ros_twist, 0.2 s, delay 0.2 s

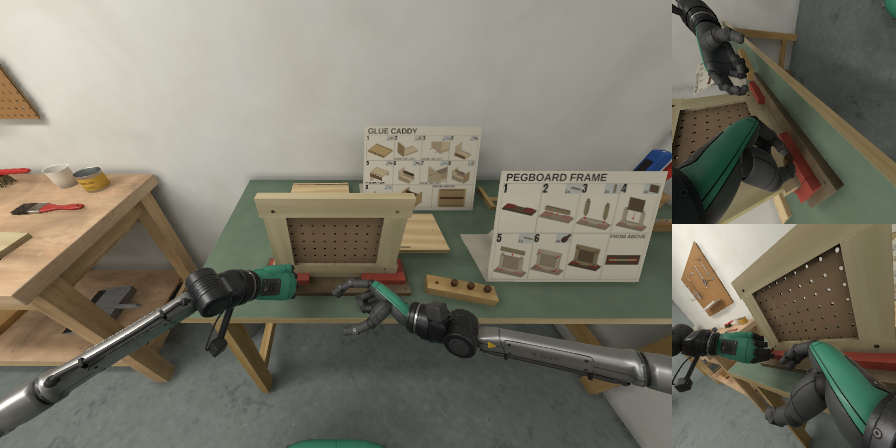R 357 -16 90, -14 89 -43, 97 21 12, 67, tips 15 6 124, 24 88 126, 7 88 126, -10 40 66, -21 39 60. L 452 134 57, 73 13 -68, -1 98 17, 4, tips 16 -33 124, 16 -59 126, 7 -45 63, -10 -43 56, -22 -42 51. Base. Head 0 39. Camera 102 0 557, 75 0 -66, 0 -100 0

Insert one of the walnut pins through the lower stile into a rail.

right_twist: {linear: {x: 0.004, y: -0.003, z: -0.008}, angular: {x: 0.00, y: 0.00, z: 0.00}}
right_gripper: {position: 0.067}
right_thumb: {thumb_x: 0.000, thumb_y: 0.000, thumb_z: 0.000}
right_index: {index_x: 0.000, index_y: 0.000, index_z: 0.000}
right_middle: {middle_x: 0.000, middle_y: 0.000, middle_z: 0.000}
right_ring: {ring_x: 0.000, ring_y: 0.000, ring_z: 0.000}
right_little: {little_x: 0.000, little_y: 0.000, little_z: 0.000}
left_twist: {linear: {x: 0.001, y: -0.002, z: 0.001}, angular: {x: 0.00, y: 0.00, z: 0.00}}
left_gripper: {position: 0.000}
left_thumb: {thumb_x: 0.000, thumb_y: 0.000, thumb_z: 0.000}
left_index: {index_x: 0.000, index_y: 0.000, index_z: 0.000}
left_middle: {middle_x: 0.000, middle_y: 0.000, middle_z: 0.000}
left_ring: {ring_x: 0.000, ring_y: 0.000, ring_z: 0.000}
left_little: {little_x: 0.000, little_y: 0.000, little_z: 0.000}
cmd_vel: {linear: {x: 0.000, y: 0.000}, angular: {z: 0.00}}
head: {pan: 0.00, tilt: 0.00}
